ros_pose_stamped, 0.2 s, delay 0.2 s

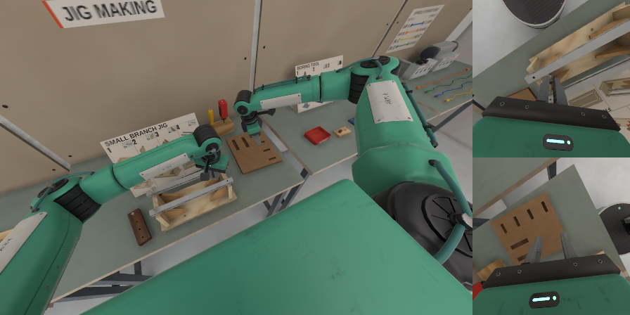R 568 -359 217, -11 -32 -94, -94 35 0, 38. L 467 -103 208, -1 0 -100, 64 77 0, 10. Base. Camera 124 -35 765, 55 -26 -79, -43 -90 0
right_pose: {position: {x: 0.5677, y: -0.3590, z: 0.2170}, orientation: {x: 0.563, y: -0.808, z: 0.100, w: 0.140}}
right_gripper: {position: 0.0382}
left_pose: {position: {x: 0.4667, y: -0.1030, z: 0.2076}, orientation: {x: -0.340, y: -0.940, z: -0.001, w: 0.004}}
left_gripper: {position: 0.0096}
base: {forward: 0.0000, left: 0.0000, turn_left: 0.000}

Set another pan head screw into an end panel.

right_pose: {position: {x: 0.5676, y: -0.3586, z: 0.2171}, orientation: {x: 0.563, y: -0.808, z: 0.100, w: 0.140}}
left_pose: {position: {x: 0.4605, y: -0.1546, z: 0.1894}, orientation: {x: -0.382, y: -0.924, z: 0.001, w: 0.000}}
left_gripper: {position: 0.0000}
